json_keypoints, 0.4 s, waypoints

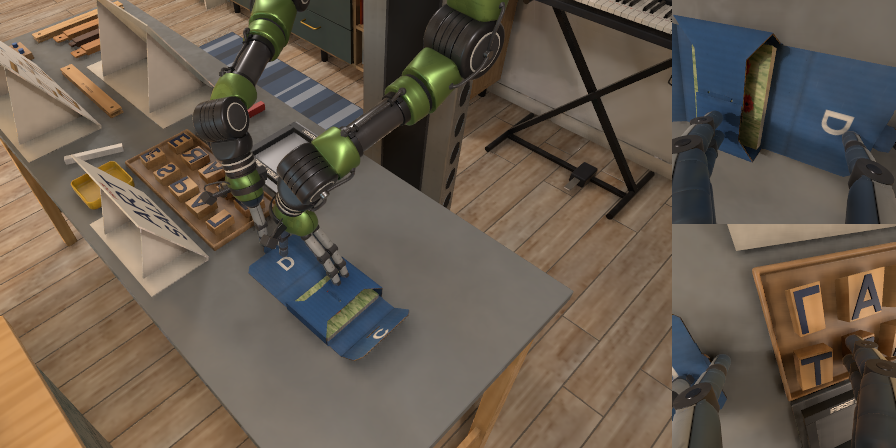R 425 -127 35, -9 -22 -97, -38 -89 24, 126, tips 0 -70 148, 12 74 147, -12 73 147. L 462 52 34, 4 24 -97, -13 -96 -24, 126, tips 0 75 146, 12 -74 147, -12 -74 147. Base. Camera 969 446 845, -56 -37 -74, -51 86 -3
{"right": {"points": [436.6, -100.6, 151.6, 453.0, -61.9, 17.5, 397.9, -192.5, 52.7], "thumb": [0.0, -69.6, 147.5], "index": [11.5, 73.8, 146.5], "middle": [-11.5, 73.4, 147.1]}, "left": {"points": [458.1, 24.2, 150.5, 453.0, -17.8, 16.6, 471.7, 122.8, 51.5], "thumb": [0.0, 74.6, 146.1], "index": [11.5, -73.5, 146.5], "middle": [-11.5, -74.1, 146.5]}, "base": [0.0, 0.0, 0.000]}

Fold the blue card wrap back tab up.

{"right": {"points": [438.1, -92.9, 155.9, 454.0, -54.5, 21.7, 399.5, -185.2, 57.4], "thumb": [0.0, -78.2, 144.4], "index": [11.5, 73.7, 146.4], "middle": [-11.5, 73.6, 147.0]}, "left": {"points": [457.2, 23.8, 146.8, 451.7, -15.8, 12.2, 470.8, 124.2, 49.5], "thumb": [0.0, 75.1, 144.9], "index": [11.5, -74.2, 146.7]}, "base": [0.1, 0.1, 0.000]}
